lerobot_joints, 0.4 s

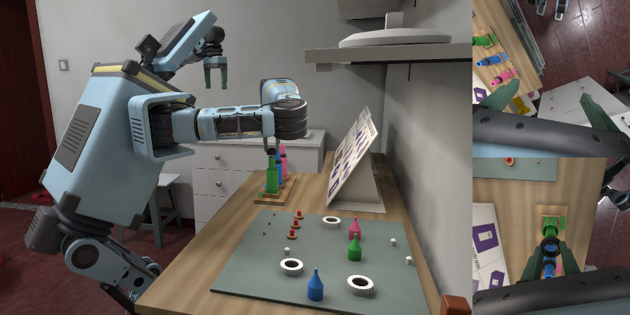R joints 123 50 -79 111 96 -101 11, 477 -234 193, 0 0 -100, -78 62 0, 30. L joints 147 24 -76 83 113 -116 68, 484 120 403, 0 0 -100, 0 100 0, 110. Torso joints 352. Base. Camera -384 -1179 476, 58 78 -24, 80 -60 -3
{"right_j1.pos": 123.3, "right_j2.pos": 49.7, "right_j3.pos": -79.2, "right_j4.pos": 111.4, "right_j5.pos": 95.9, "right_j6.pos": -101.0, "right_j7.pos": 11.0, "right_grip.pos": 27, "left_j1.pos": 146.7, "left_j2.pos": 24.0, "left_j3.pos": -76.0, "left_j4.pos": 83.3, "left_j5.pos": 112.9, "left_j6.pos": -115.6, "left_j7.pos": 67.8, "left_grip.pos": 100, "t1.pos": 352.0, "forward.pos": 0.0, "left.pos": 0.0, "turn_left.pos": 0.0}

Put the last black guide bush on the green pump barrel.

{"right_j1.pos": 122.5, "right_j2.pos": 51.0, "right_j3.pos": -79.3, "right_j4.pos": 112.6, "right_j5.pos": 95.4, "right_j6.pos": -100.5, "right_j7.pos": 10.9, "right_grip.pos": 0, "left_j1.pos": 146.7, "left_j2.pos": 24.0, "left_j3.pos": -76.0, "left_j4.pos": 83.3, "left_j5.pos": 112.9, "left_j6.pos": -115.6, "left_j7.pos": 67.7, "left_grip.pos": 100, "t1.pos": 352.0, "forward.pos": 0.0, "left.pos": 0.1, "turn_left.pos": 0.0}
